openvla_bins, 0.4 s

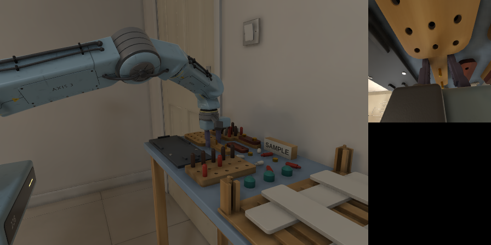R 89 73 824, 4 97 22, 90 -13 41, 31. Base. Camera 278, -4 -97 -23

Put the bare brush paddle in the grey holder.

104 105 112 128 128 128 4 128 128 128
